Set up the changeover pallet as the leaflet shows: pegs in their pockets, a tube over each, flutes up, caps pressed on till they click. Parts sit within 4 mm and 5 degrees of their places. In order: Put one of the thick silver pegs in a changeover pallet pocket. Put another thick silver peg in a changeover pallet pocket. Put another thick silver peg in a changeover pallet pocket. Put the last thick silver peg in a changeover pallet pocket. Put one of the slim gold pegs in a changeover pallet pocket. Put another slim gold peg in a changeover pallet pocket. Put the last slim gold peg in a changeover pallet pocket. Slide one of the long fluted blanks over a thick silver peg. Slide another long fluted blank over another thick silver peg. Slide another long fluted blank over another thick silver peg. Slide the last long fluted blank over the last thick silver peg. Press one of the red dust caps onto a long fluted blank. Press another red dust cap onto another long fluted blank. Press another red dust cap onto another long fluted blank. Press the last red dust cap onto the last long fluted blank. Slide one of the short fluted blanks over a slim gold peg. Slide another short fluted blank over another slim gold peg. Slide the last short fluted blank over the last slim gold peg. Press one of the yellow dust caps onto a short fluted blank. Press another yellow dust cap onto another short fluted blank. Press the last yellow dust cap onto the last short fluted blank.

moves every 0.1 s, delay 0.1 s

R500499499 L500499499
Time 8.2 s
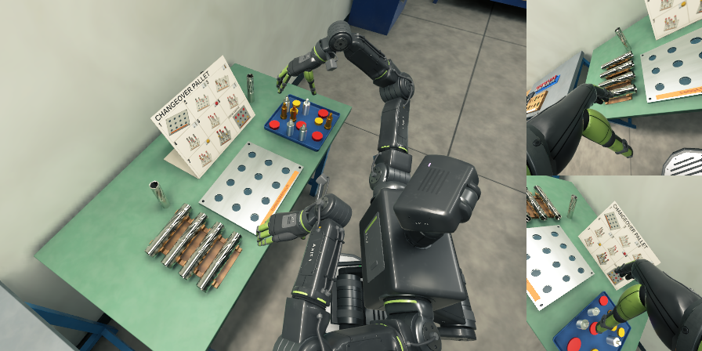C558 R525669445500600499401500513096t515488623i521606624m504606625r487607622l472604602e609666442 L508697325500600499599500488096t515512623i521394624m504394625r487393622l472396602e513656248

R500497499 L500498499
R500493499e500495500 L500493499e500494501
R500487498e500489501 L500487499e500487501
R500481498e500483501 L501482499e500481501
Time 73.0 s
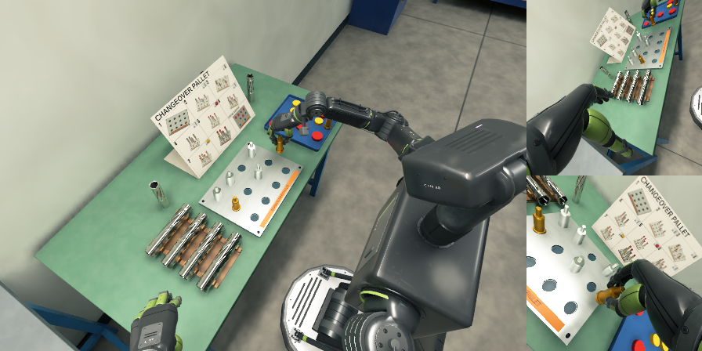C558 R510711418500600500402500522016t515532624i524562625m505564625r490543556l478542551e604690419 L453664260500600500525500403096t515512623i521394624m504394625r487393622l472396602e503648188

R485499447500489500500
R486499447500490500500
R486499448499490500500
R486501449499490500500
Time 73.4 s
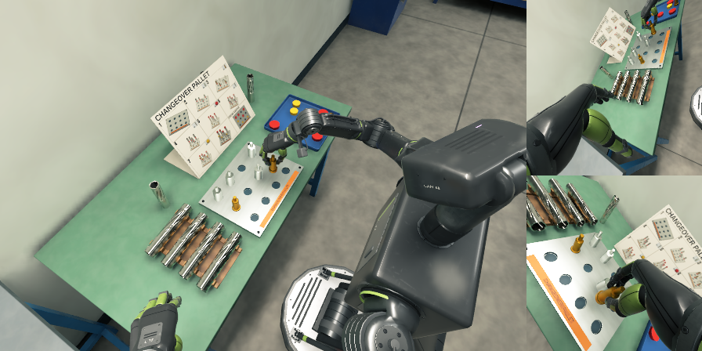C558 R503711395500600500400500506016t515532624i524562625m505564625r490543556l478542551e593695415 L453664260500600500525500403096t515512623i521394624m504394625r487393622l472396602e503648188

R487513453499491500500
R490524460500493500500
R495528475500496501500
R499526490499498501500
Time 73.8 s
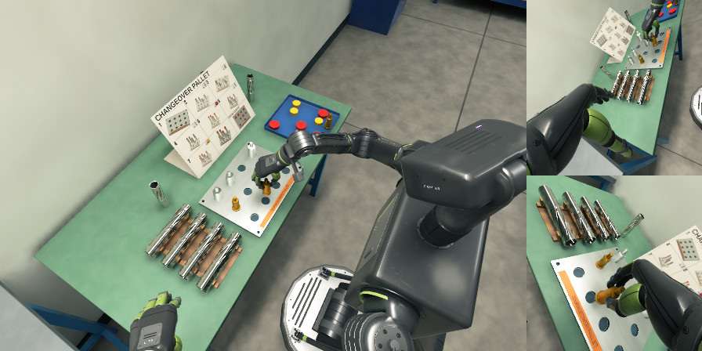C558 R498720378500600500400500496016t515532624i524562625m505564625r490543556l478542551e586701409 L453664260500600500526500403096t515512623i521394624m504394625r487393622l472396602e503648188

R501516498
hold
R501499500
hold
hold
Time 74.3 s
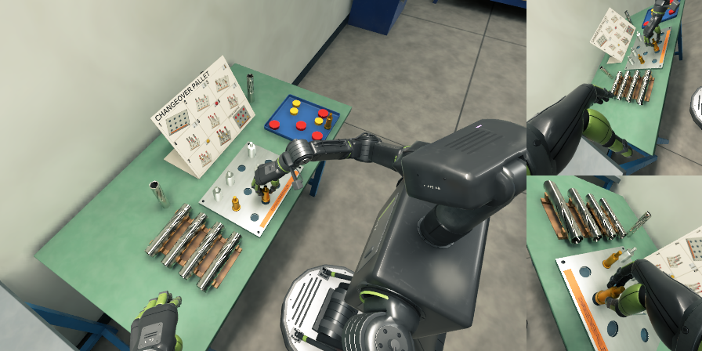C558 R498724378500600499400500495016t515532624i524562625m505564625r490543556l478542551e587703407 L453664260500600500525500403096t515512623i521394624m504394625r487393622l472396602e503648188

R501501500
R501503500
R502504500
R502504500
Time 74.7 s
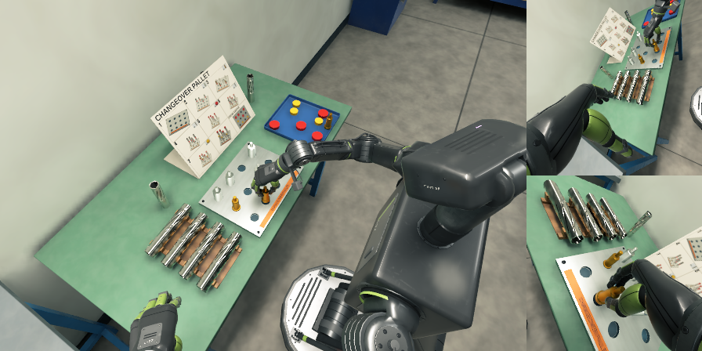C558 R497725377500600499400500495016t515532624i524562625m505564625r490543556l478542551e588704407 L453664260500600500526500403096t515512623i521394624m504394625r487393622l472396602e503648188

R501505500t501524491i497488495
R501504500
R501504500
R501504501
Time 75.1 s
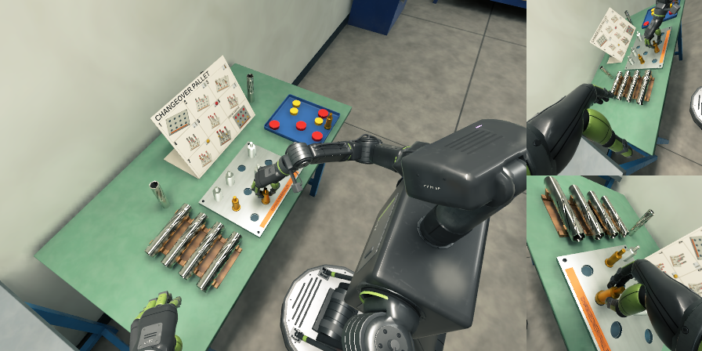C558 R497728377500600499400500495016t514532624i523561625m505564625r490543556l478542551e589704407 L453664260500600500525500403096t515512623i521394624m504394625r487393622l472396602e503648188

R502504501
R502506501
hold
R501499500
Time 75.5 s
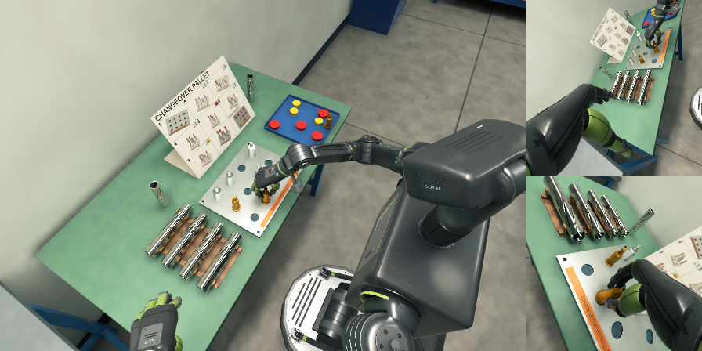C558 R497729378499600500400499495016t514531624i523561624m505563625r490543556l478542551e589704406 L453663260500600500525500403096t515512623i521394624m504394625r487393622l472396602e503648188

L501499501
R501499500
hold
hold
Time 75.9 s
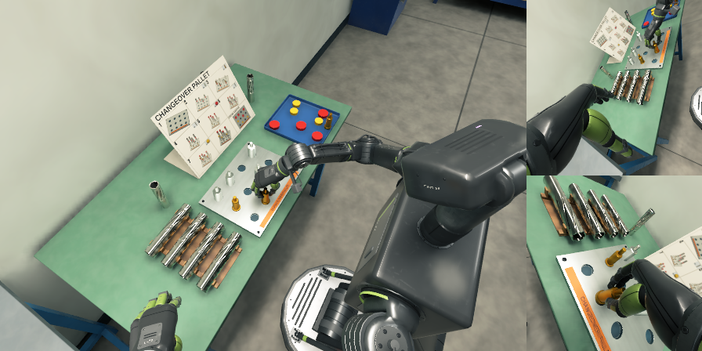C558 R497728377500600499400500495016t514531624i523561624m505563625r490543556l478542551e589704407 L453664260501600500525500403096t515512623i521394624m504394625r487393622l472396602e503648188

hold
R502497501
R502494502
hold
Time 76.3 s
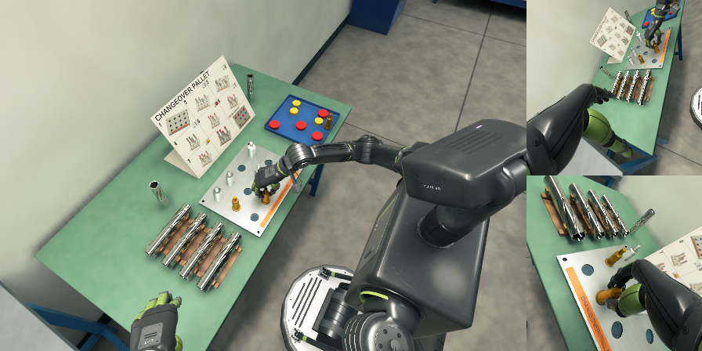C558 R498728378500600499400500495016t514531624i523561624m505563625r490543556l478542551e589704407 L453664260500600500525500403096t515512623i521394624m504394625r487393622l472396602e503648188

R501497500
hold
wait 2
R501499500501500499500t504525491i499489497
hold
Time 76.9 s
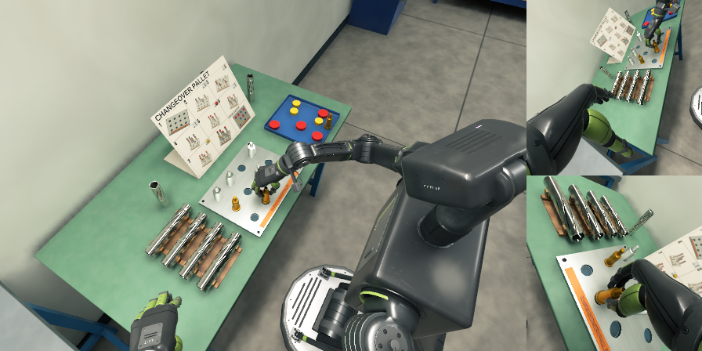C558 R498727378500600500400500495016t514531624i523561624m505563625r490543556l478542551e588704407 L453664260500600500525500403096t515512623i521394624m504394625r487393622l472396602e503648188

R501499500502500500500
R501500499502500500500
R501501499
R501503500
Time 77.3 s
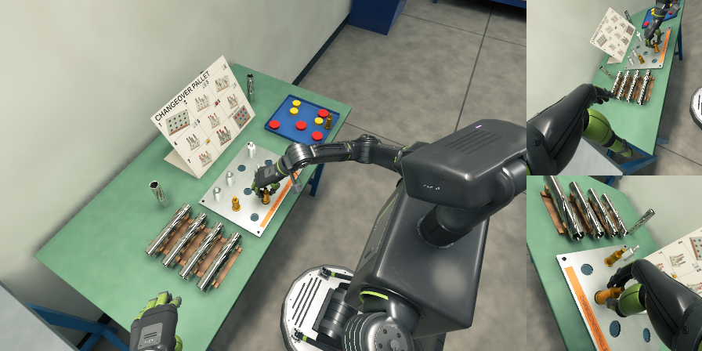C558 R497727377501600502400501495016t515532624i524561625m505563625r490543556l478542551e587704407 L453664260500600500526500403096t515512623i521394624m504394625r487393622l472396602e503648188

R502504500
R502504500
R501504501
R501504501
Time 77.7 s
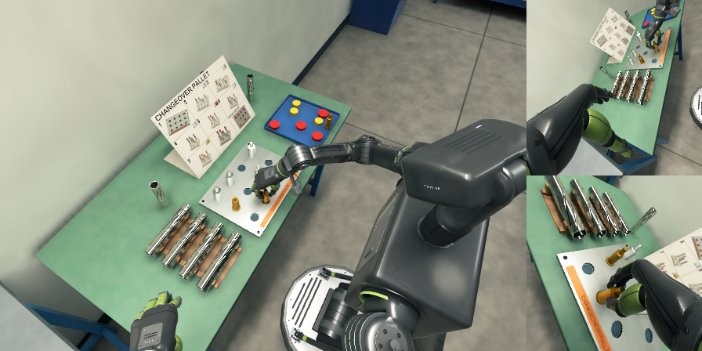C558 R498730377501600502400501495016t515532624i524561625m505563625r490543556l478542551e588705406 L453664260500600500526500403096t515512623i521394624m504394625r487393622l472396602e503648188

hold
hold
Rt502519494i498491497m500490496
Rt500507498i499497499m500497499
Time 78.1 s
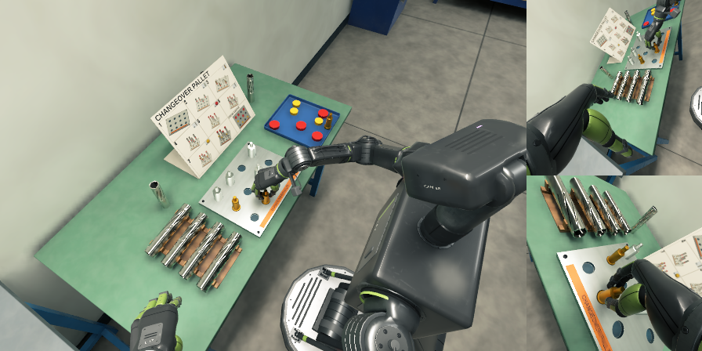C558 R497730377501600502400501495016t515532624i524561625m505563625r490543556l478542551e589705406 L453664260500600500525500403096t515512623i521394624m504394625r487393622l472396602e503648188

Rt500499500i500501500m500501500
Rt500497500i500503500m500503500
Rt500496500i500505500m500505500
Rt501489500i500512500m500511500r500498504l500499504
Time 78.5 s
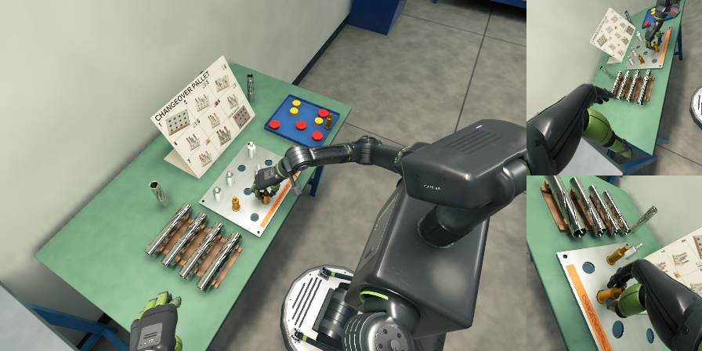C558 R497730378501600502400501495021t514529625i524563625m505566625r490543556l478542551e589705406 L453664260500600500526500403096t515512623i521394624m504394625r487393622l472396602e503648188

Ri500510500m501508500l500499503
Rt501494500i500506500m501504500r500498507l501498506
Rt500499500r500500504l500499503
R502499501t500501500r500500504l500500503
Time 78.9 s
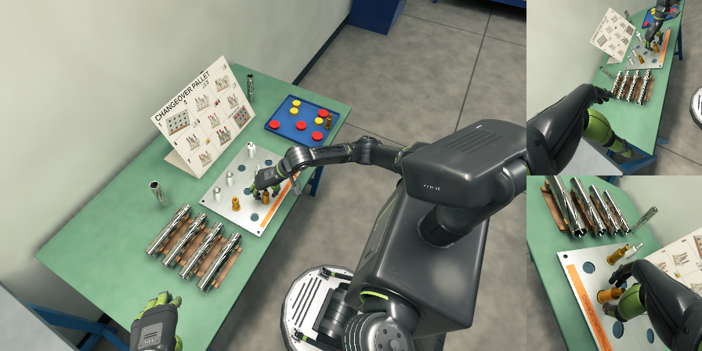C558 R497730377501600502400501495039t515519625i524573625m506574625r490541562l478540556e589705406 L453664260500600500525500403096t515512623i521394624m504394625r487393622l472396602e503648188

Rl500500502
Rr500500502
Rr500500502
Rl501500501
R501491501t500499500i500501500m500501500r500499501
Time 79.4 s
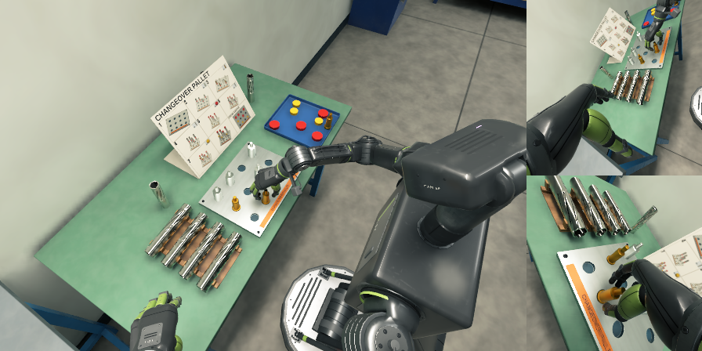C558 R498730378501600502400501495038t515520625i524573625m506574625r490541565l478540558e589705406 L453664260500600500525500403096t515512623i521394624m504394625r487393622l472396602e503648188

R501477501
R504463505
R508454510500499500500l500499501
R514453519500498500500
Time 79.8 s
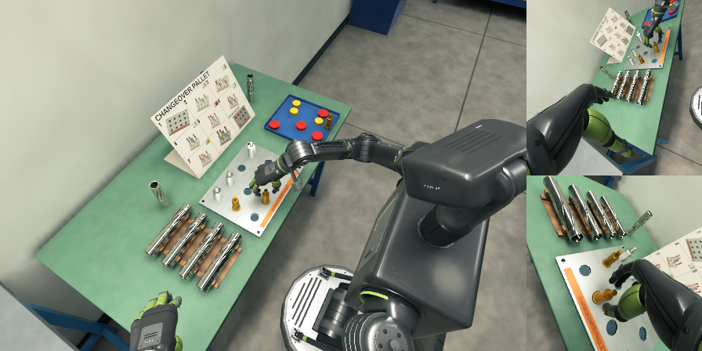C558 R499719379501600502400501495040t515519625i524574625m506575625r490540566l479540559e586700410 L453664260500600500526500403096t515512623i521394624m504394625r487393622l472396602e503648188

R521460528500497500500
R527471536500496500500
R531483541500496500500
R533492544499496500500
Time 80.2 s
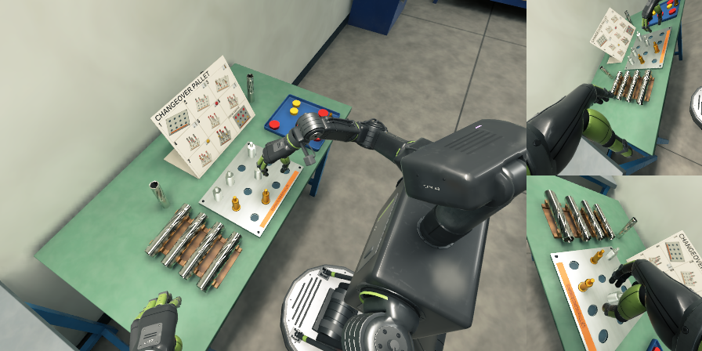C558 R508704392500600503401501490040t515519625i524574625m506575625r490540566l479539560e597690418 L453664260500600500525500403096t515512623i521394624m504394625r487393622l472396602e503648188

R534497544499495499500
R533499544500495499500
R533499545500496500500
R534499545499496500500
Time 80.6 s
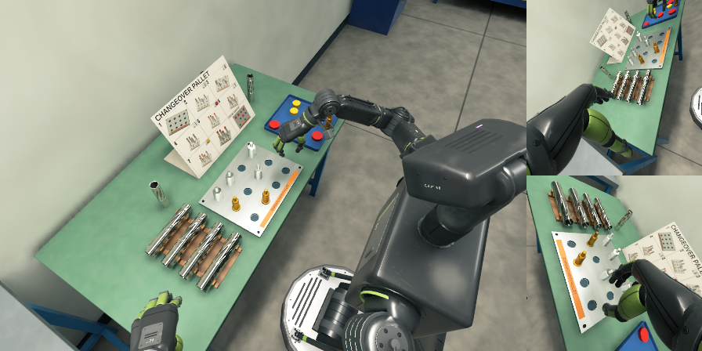C558 R522703411501600502402501483040t515519625i524574625m506575625r490540566l479539560e617681421 L453663260500600500526500403096t515512623i521394624m504394625r487393622l472396602e503648188

R534499545500495500500e535480498
R533500544500495500500
R534500544500496500500
R534499545500496500500
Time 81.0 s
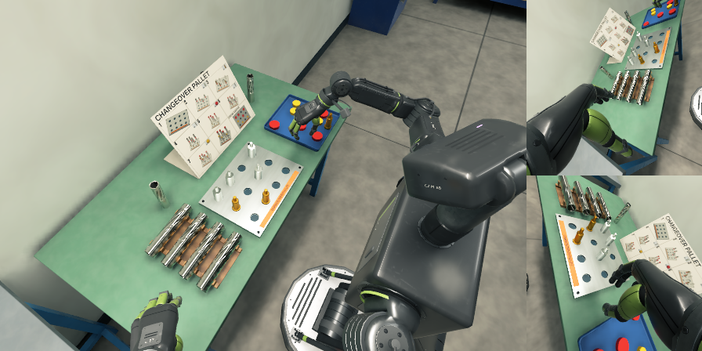C558 R537703431500600501403500476040t515519625i524574625m506575625r490540566l479539560e631672420 L453663260500600500526500403096t515512623i521394624m504394625r487393622l472396602e503648188

R533500544500495499500
R533500544500495499500
R533500543500495499500
R533500543500495500500
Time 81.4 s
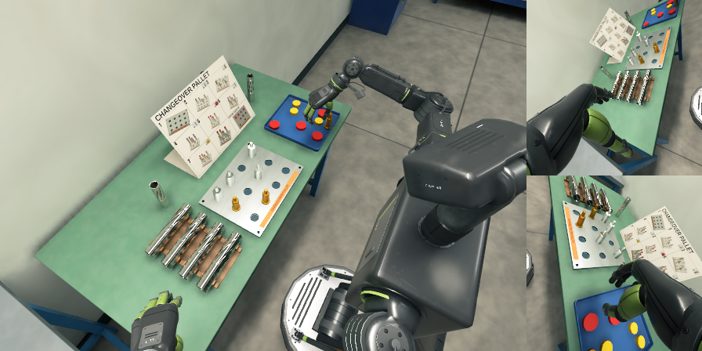C558 R551703450500600500405500469040t515519625i524574625m506575625r490540566l479539560e633669420 L453663260500600500526500403096t515512623i521394624m504394625r487393622l472396602e503648188

R533502544500496500500
R531510541501496499500
R527523536501496499500
R519531525500497499500
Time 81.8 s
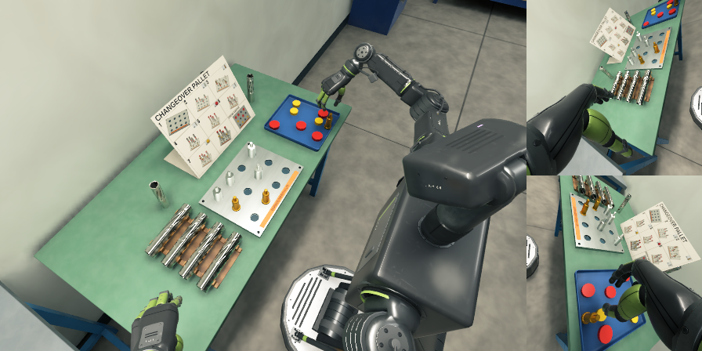C558 R565706469499600500407499463040t515519625i524574625m506575625r490540566l479539560e627671422 L453663260500600500526500403096t515512623i521394624m504394625r487393622l472396602e503648188

R510531512
R504522504
R501509500
hold
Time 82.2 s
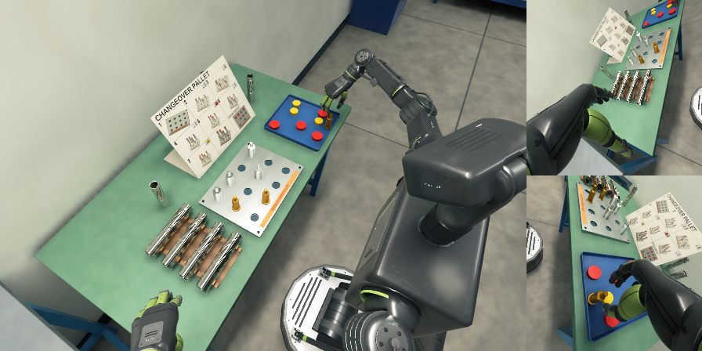C558 R569718474500600499408499461040t515519625i524574625m506575625r490540566l479539560e624674422 L453663260500600500526500403096t515512623i521394624m504394625r487393622l472396602e503648188

hold
hold
hold
hold
R500499498
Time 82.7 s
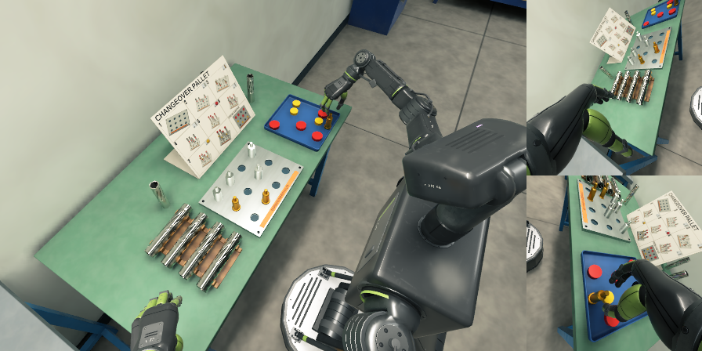C558 R569718474500600500408500461040t515519625i524574625m506575625r490540566l479539560e624674422 L453663260500600500526500403096t515512623i521394624m504394625r487393622l472396602e503648188

hold
hold
hold
R499512498t500506500i500496500m500496500
R498525497501499500500
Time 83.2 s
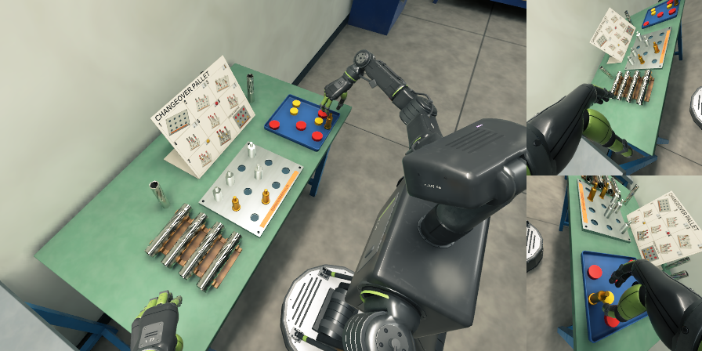C558 R569718474500600500408500461040t515519625i524574625m506575625r490540566l479539560e624675422 L453663260500600500525500403096t515512623i521394624m504394625r487393622l472396602e503648188

R499530498i500496500m500496500
R500526499500500500500t500505500i500496500m500496500
R501515499t500504500i500496500m500496500
Rt500504500i500496500m500496500
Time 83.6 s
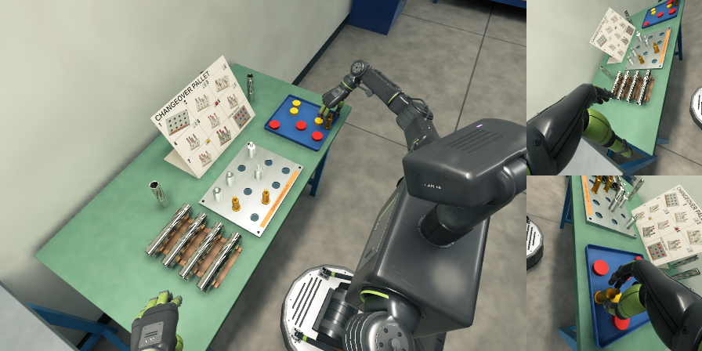C558 R568730473500600500408500461027t515527625i524569625m506569625r490540566l479539560e622680420 L453663260500600500525500403096t515512623i521394624m504394625r487393622l472396602e503648188

Rt500505500i500496500m500496500
Ri500496500m500496500
R500499499t500502500i500496500m500496500
Rt500502499i499500500m500499500
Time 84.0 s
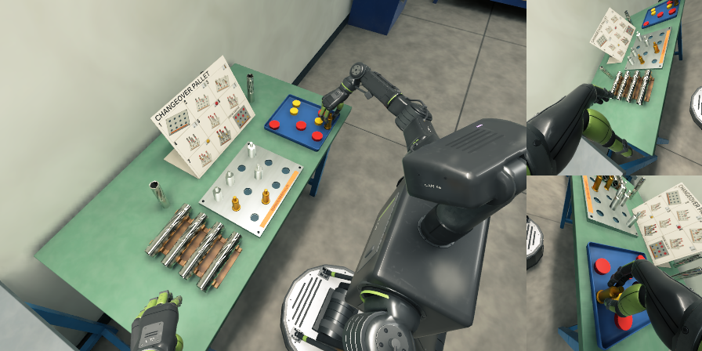C558 R568731474500600500408500461020t515530625i524565625m506565625r490540566l479539560e622680420 L453663260500600500525500403096t515512623i521394624m504394625r487393622l472396602e503648188

Rt501512497i499497499m500497499r500500499l500501499
Rt502522492i498492497m500493496r500500497l501500497
Rt502526490i498488496m499489495
Rm499488495r500500497l501500497
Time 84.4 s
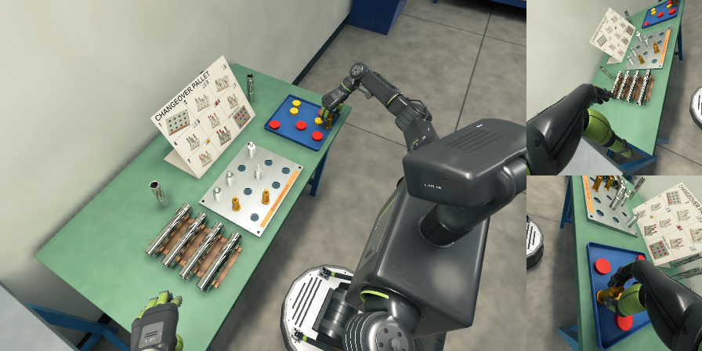C558 R568731473500600500408500461017t516533624i524564625m506565625r490540564l479539558e622680420 L453663260500600500525500403096t515512623i521394624m504394625r487393622l472396602e503648188

Rt502523491i498487496r500500497l501500497
R500496499
R500485499r500500497l500500498
R499471498r500500497l500500498
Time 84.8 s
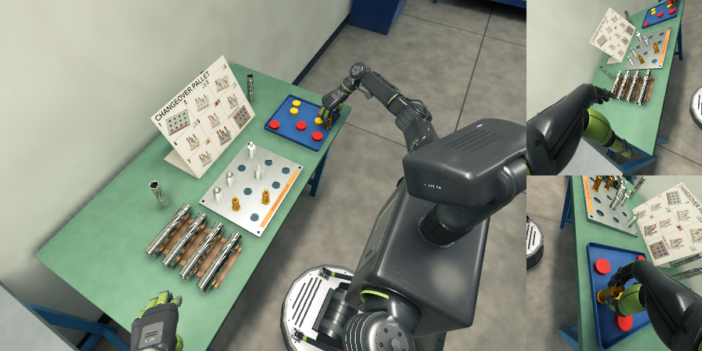C558 R568730473500600500408500461016t515533624i524564625m505564625r491540561l480539555e623679421 L453663260500600500526500403096t515512623i521394624m504394625r487393622l472396602e503648188

R493460491500501500500
R486459481500502500500r499501498l500501498e516483501
R477471471500502500500
R471487462500503500500
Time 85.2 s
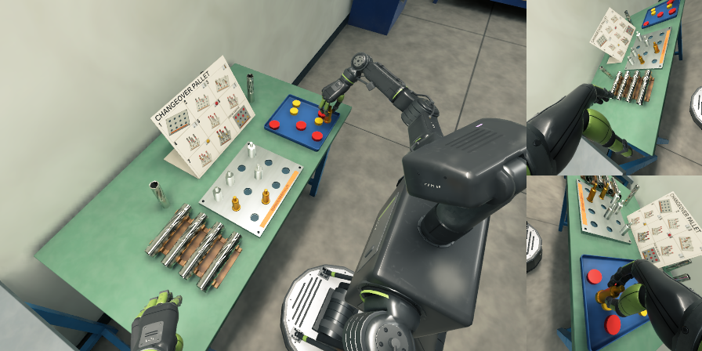C558 R563714468500600501407501463016t515533624i524564625m505564625r490540558l479540552e629673421 L453663260500600500525500403096t515512623i521394624m504394625r487393622l472396602e503648188

R467499458499503501500t502523491r500501499l500501499
R467503458499503501500
R467505459500504501500
R467506458500504501500t501523491r500501499l500501499
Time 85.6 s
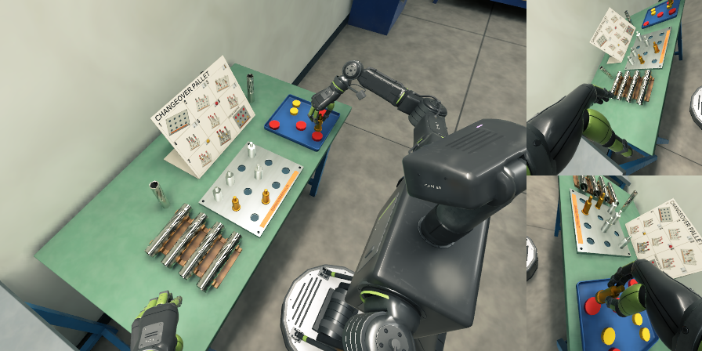C558 R549714451501600500406501467016t515533624i524564625m505564625r490541557l478541551e631675419 L453663260500600500526500403096t515512623i521394624m504394625r487393622l472396602e503648188

R467505458500503501500
R467504459500503501500
R467505459499503501500r499501499
R467506459499503501500
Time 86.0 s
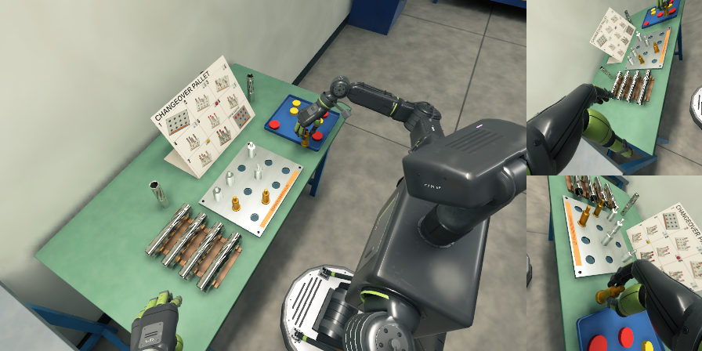C558 R535717433501600501404501472016t515533624i524564625m505564625r490542556l478542551e626681419 L453663260500600500525500403096t515512623i521394624m504394625r487393622l472396602e503648188

R467506459500503501500
R469506461500503500500
R478510471500503500500
R486513481
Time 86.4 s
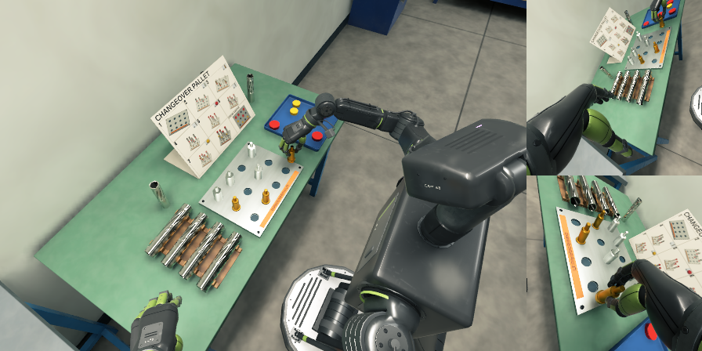C558 R520721416501600500403501476016t515533624i524564625m505564625r489542556l478542551e615690417 L453663260500600500526500403096t515512623i521394624m504394625r487393622l472396602e503648188

R494509491
R500502497500500501500
R502500500
hold
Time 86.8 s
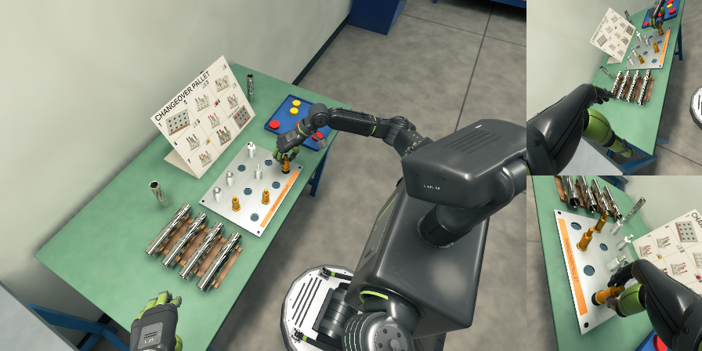C558 R518724412500600500403500477016t515533624i524564625m505564625r489542556l478542551e614692416 L453663260500600500525500403096t515512623i521394624m504394625r487393622l472396602e503648188

hold
hold
R501499500
R502502500500500501500
R503504500499500502500t502522492m501487495r500501500
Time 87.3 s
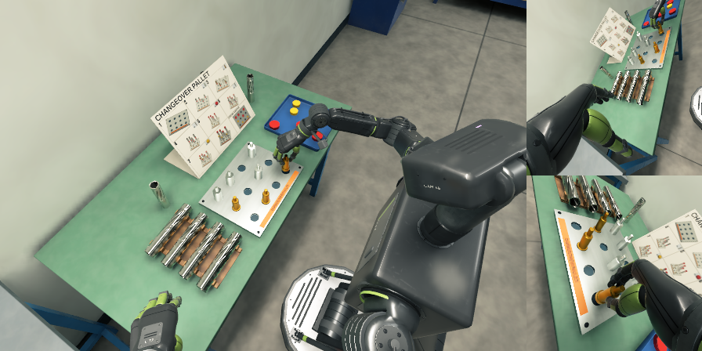C558 R518724412500600500403500477016t515533624i524564625m505564625r489542556l478542551e614692416 L453664260500600500526500403096t515512623i521394624m504394625r487393622l472396602e503648188

R504504500
R503504499500500501500
R502504499
R501504499
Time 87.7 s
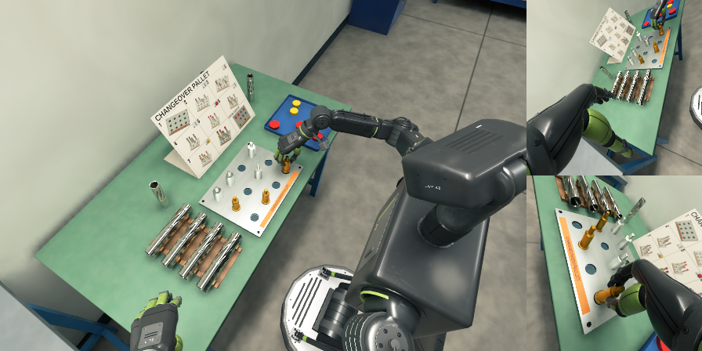C558 R518727412498600500403498477016t514533624i524563625m507564625r490543556l478542551e616693415 L453663260500600500525500403096t515512623i521394624m504394625r487393622l472396602e503648188

R501504500
R501505500
R501505500
R501503500
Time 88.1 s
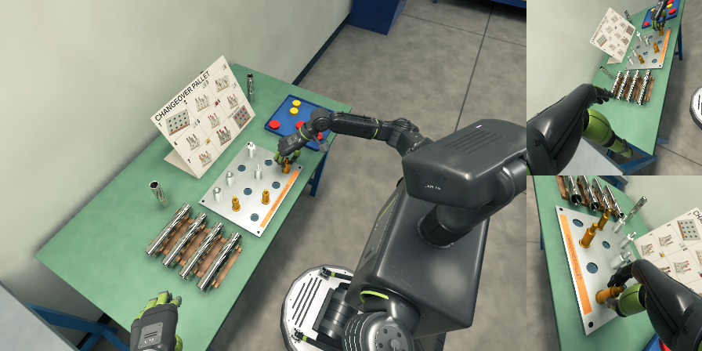C558 R518729412498600500403498477016t514533624i524563625m507564625r490543556l478542551e616694414 L453664260500600500526500403096t515512623i521394624m504394625r487393622l472396602e503648188

hold
hold
Rt503523491m499487494
hold
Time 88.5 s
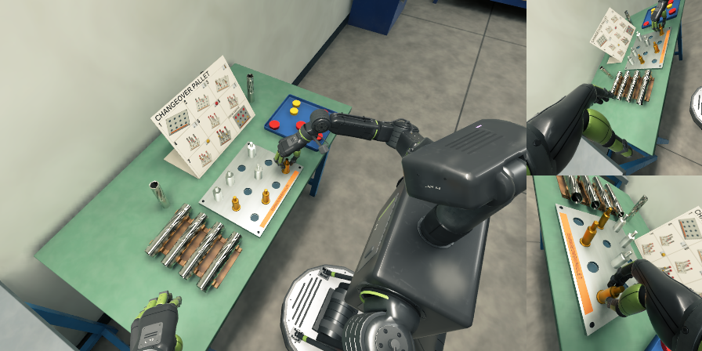C558 R518730412498600500403498477016t514533624i524563625m507564625r490543556l478542551e616694414 L453663260500600500525500403096t515512623i521394624m504394625r487393622l472396602e503648188

Rt502512496i499494498m499493497
Rt499500500i500499500m501500500
R501498500t500498500i500502500m501502500
Rt500496500i500504500m501505500
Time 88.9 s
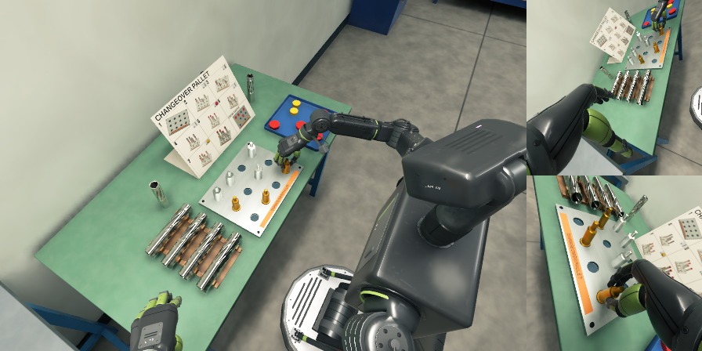C558 R518730412498600500403498477020t514530624i524564625m507566625r490543556l478542551e616694414 L453663260500600500525500403096t515512623i521394624m504394625r487393622l472396602e503648188

Rt500490500i500510500m500510500r500499502l500499501
Rt500489500i500510500r501496504l501498505
Rt500493500i500505500m499504500r500499505l500499504
R501498500t500496500i500502500m499501500r500499503l501498504
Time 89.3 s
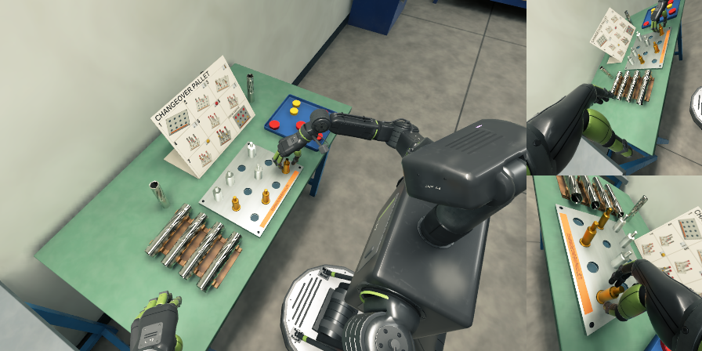C558 R518730412498600500403498477039t514520624i524574625m507575625r490540559l478540554e616694414 L453663260500600500525500403096t515512623i521394624m504394625r487393622l472396602e503648188

R501487500t500493500i500506500m500506500r500501505l500499504
R501473500m500506500l501499504
R500459499
R499450497499500501500r500500502
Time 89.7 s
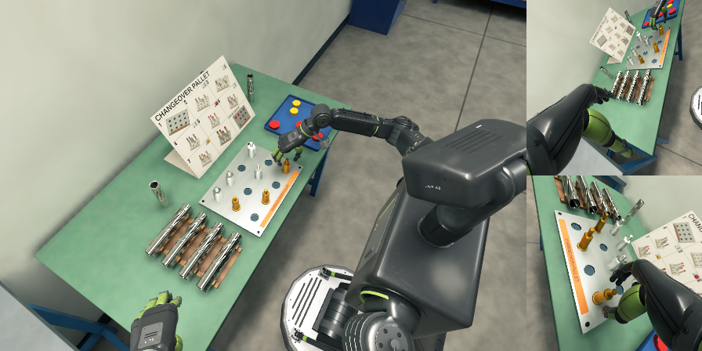C558 R518719412498600500403498477051t514514624i524580625m506580625r490541564l479539559e615690417 L453663260500600500526500403096t515512623i521394624m504394625r487393622l472396602e503648188

R497448494499501501500t501499500l500500501
R493449488499503501500r500499501
R487454478498505502500r500499501
R482462471497507503500
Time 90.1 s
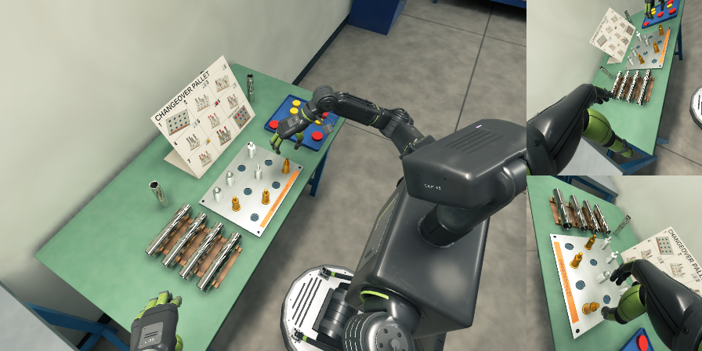C558 R515698407496600498402495482052t515513624i524580625m506580625r490540566l479539560e607686421 L453663260500600500526500403096t515512623i521394624m504394625r487393622l472396602e503648188

R478472464496508503500
R475481459496509504500
R474487456496510505500
R474489456496510505500
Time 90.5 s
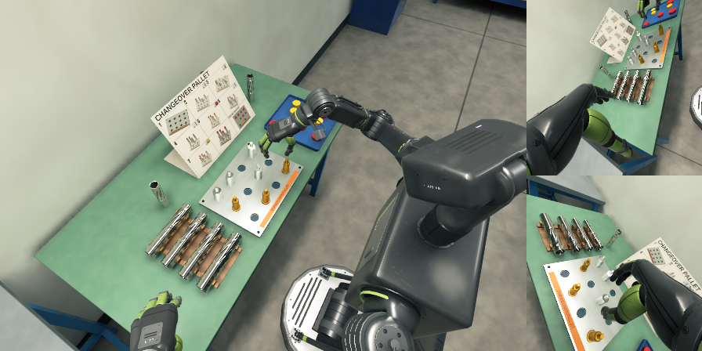C558 R503689389489599494401489496052t515513624i524580625m506580625r490540566l479539560e589688419 L453664260500600500525500403096t515512623i521394624m504394625r487393622l472396602e503648188

R474490456496510505500
R474491456496510505500
R474491456496510505500
R475490457496510504500
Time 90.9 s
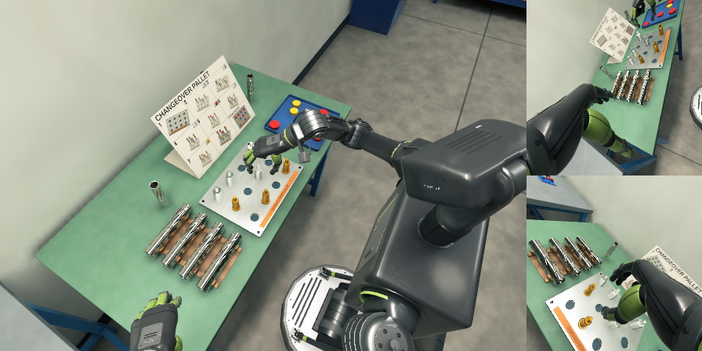C558 R491685370481598490402483512052t515513624i524580625m506580625r490540566l479539560e570691410 L453664260500600500525500403096t515512623i521394624m504394625r487393622l472396602e503648188

R474490456496510505500
R474490456496510505500
R474491456496510505500e460492469
R475491456496510505500e464480477
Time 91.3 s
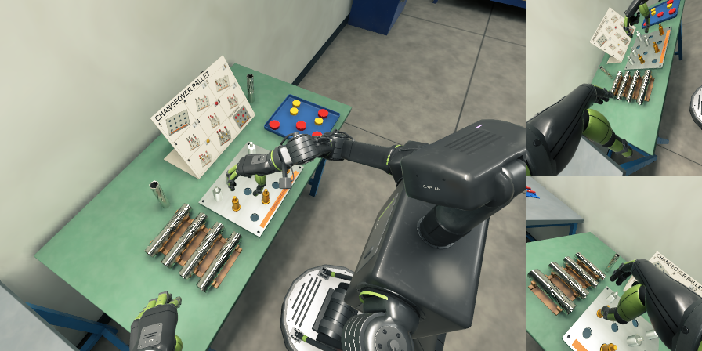C558 R478681350473596488407478528052t515513624i524580625m506580625r490540566l479539560e551689397 L453664260500600500525500403096t515512623i521394624m504394625r487393622l472396602e503648188

R475493457496510505500e466470482
R475497458496510505500e468468480
R477511461496509504500e475480477
R480524465496508504500e484499474
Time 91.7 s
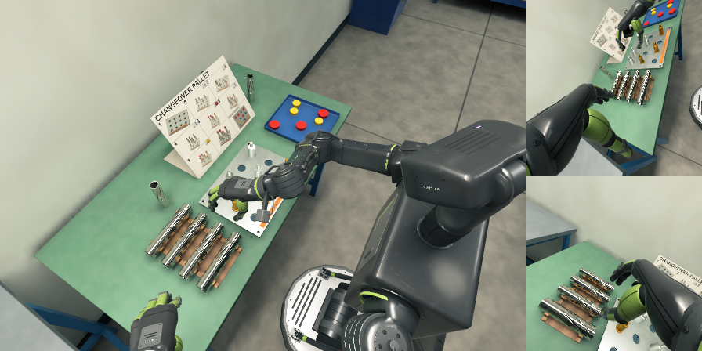C558 R467682331465593487414474543052t515513624i524580625m506580625r490540566l479539560e537678388 L453664260500600500525500403096t515512623i521394624m504394625r487393622l472396602e503648188

R486537475497506503500e495516478
R493547486498503502500e504524485
R499552494e511527494
R502552499e514526498
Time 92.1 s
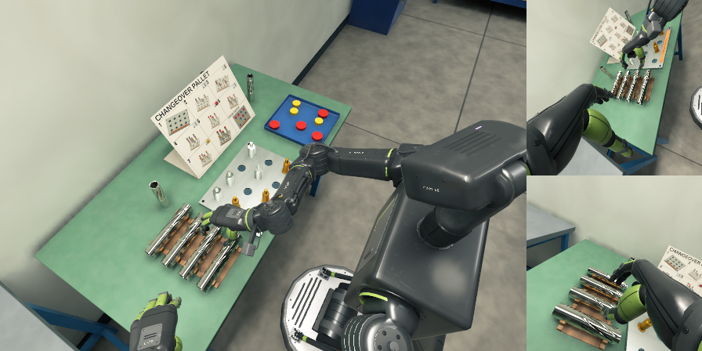C558 R462701323462591487417472549052t515513624i524580625m506580625r490540566l479539560e538687382 L453664260500600500525500403096t515512623i521394624m504394625r487393622l472396602e503648188

R502552501e514524498
R502551500e514521497
R502542500e511517496
R502530500e508512496
